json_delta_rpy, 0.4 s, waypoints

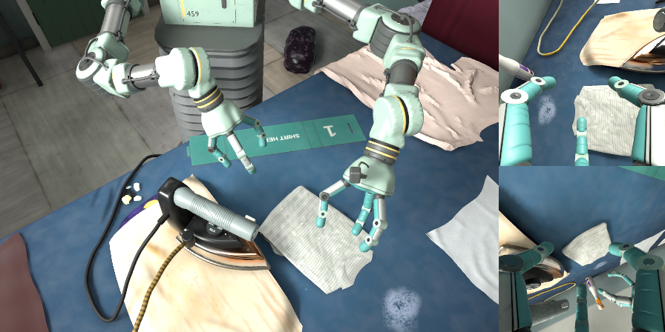R 558 153 148, 25 49 -84, 7 85 52, 93, tips 0 -56 146, 46 27 147, -46 27 147. L 734 366 158, 66 -29 -69, -26 -95 16, 89, tips 0 53 147, 45 -26 147, -45 -26 147. Base. Camera 1056 207 780, -60 -6 -80, -8 100 -1

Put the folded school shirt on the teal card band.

{"right": {"position": {"x": 23.4, "y": 82.2, "z": -45.0}, "rotation": {"roll": 6.1, "pitch": -2.9, "yaw": -1.7}, "grip": 0.58, "thumb": {"thumb_x": 0.0, "thumb_y": 6.1, "thumb_z": 0.4}, "index": {"index_x": -3.5, "index_y": -2.2, "index_z": -0.4}, "middle": {"middle_x": 4.0, "middle_y": -2.2, "middle_z": -0.4}}, "left": {"position": {"x": 50.4, "y": 59.3, "z": -50.0}, "rotation": {"roll": -1.9, "pitch": -8.8, "yaw": -0.8}, "grip": 0.58, "thumb": {"thumb_x": 0.0, "thumb_y": -3.3, "thumb_z": -0.2}, "index": {"index_x": -2.9, "index_y": 1.6, "index_z": -0.1}, "middle": {"middle_x": 3.6, "middle_y": 2.4, "middle_z": 0.0}}}
